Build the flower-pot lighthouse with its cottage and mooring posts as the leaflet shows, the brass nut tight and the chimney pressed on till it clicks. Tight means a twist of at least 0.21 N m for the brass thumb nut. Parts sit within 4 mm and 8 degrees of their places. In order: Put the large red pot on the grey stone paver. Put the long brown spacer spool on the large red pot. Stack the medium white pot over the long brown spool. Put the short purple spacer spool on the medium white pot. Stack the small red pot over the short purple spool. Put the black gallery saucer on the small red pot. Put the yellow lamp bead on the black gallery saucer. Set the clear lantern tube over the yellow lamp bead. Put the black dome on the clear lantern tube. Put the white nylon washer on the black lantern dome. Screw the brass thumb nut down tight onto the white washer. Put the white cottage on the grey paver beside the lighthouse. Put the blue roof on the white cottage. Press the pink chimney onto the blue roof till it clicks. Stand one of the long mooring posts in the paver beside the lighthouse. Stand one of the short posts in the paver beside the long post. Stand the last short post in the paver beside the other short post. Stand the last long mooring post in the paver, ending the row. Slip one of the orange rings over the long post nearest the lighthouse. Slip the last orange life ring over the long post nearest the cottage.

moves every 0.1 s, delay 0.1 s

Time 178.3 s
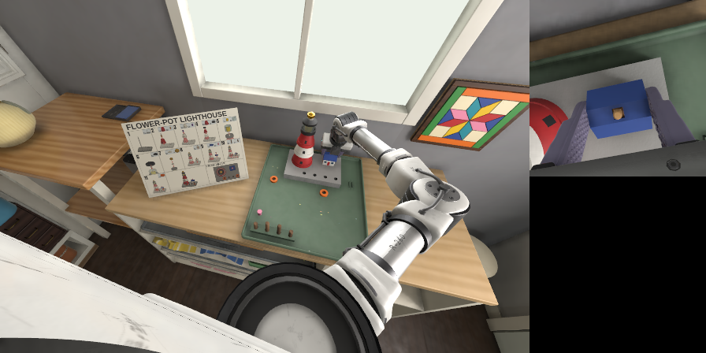C550 R568652410508594534597500477055e578579302

R500501500500500500510
hold
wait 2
R500501500
hold
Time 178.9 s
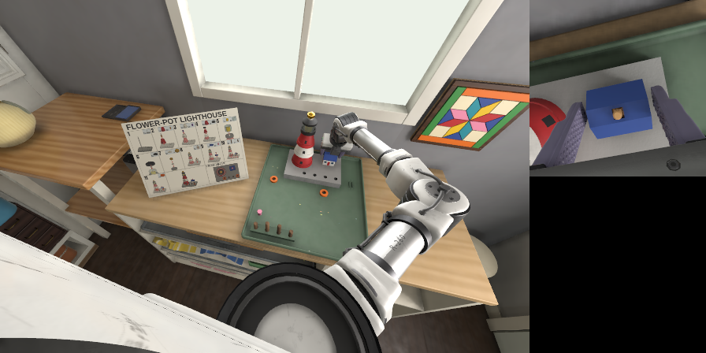C550 R568652410508594534597500477065e578579302

R500494500
R500484500
R496479493499501500500
R490480481498504500500
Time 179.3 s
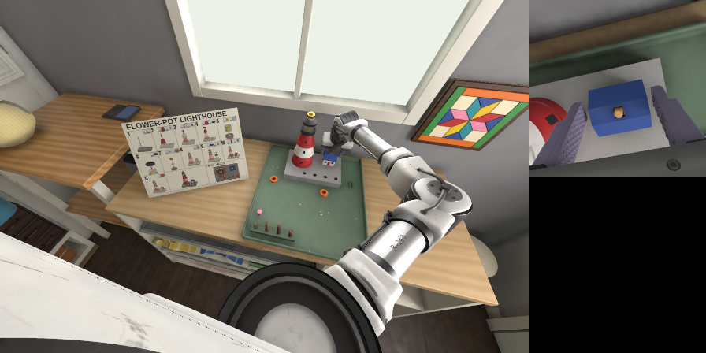C550 R568649410508594534597500477065e578578302

R484486470497507501469
R478496460496509502500
R474503455495510502500
R472506454495510502500
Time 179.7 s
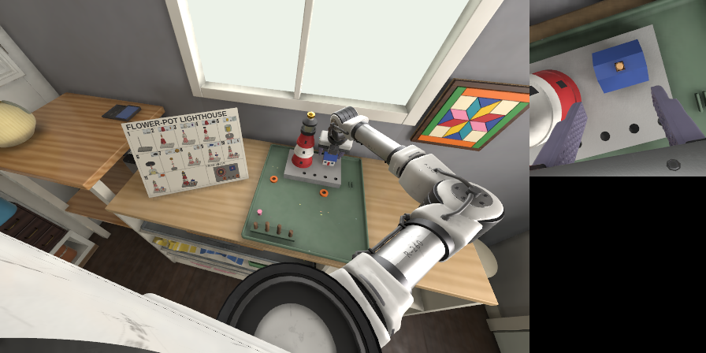C550 R562643398509595529595500468061e583572295

R469506456495510502500
R465506459495509502500
R461507463495509503500
R459509466495510503500
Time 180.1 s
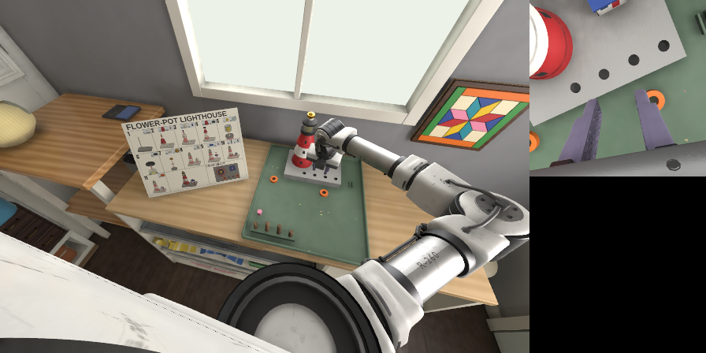C550 R549645379511597522589500455034e586570289

R457509468495512504500
R455509470495512504500
R454509473495512504500
R452509475495511504500
